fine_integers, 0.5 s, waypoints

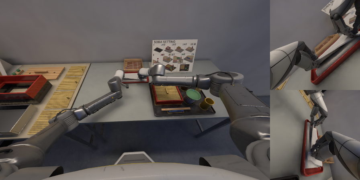R 755 -100 871, 43 -4 -90, 42 89 16, 0, tips 18 46 133, 26 60 136, 6 55 134, -11 53 131. L 766 77 873, 53 0 -85, -83 17 -53, 0, tips 17 -42 135, 26 -57 136, 7 -58 136, -11 -53 131. Base. Head -3 50. Camera 134 -4 1451, 64 -3 -77, -5 -100 0
75497,-10017,87057,6348,26257,862,0,1782,4576,13334,2602,5996,13636,608,5506,13362,-1106,5347,13126,76622,7666,87285,-17145,20436,-4980,0,1703,-4202,13526,2632,-5656,13646,701,-5837,13600,-1109,-5303,13128,0,0,0,-513,8730

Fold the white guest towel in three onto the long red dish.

75496,-10028,87047,6351,26343,838,2632,1509,2944,13389,2493,7231,13523,620,7184,13488,-1139,7192,13158,76616,7667,87285,-17144,20437,-4980,2669,1505,-2872,13404,2504,-7292,13513,643,-7175,13524,-1112,-7196,13120,-43,-21,-1,-497,8729
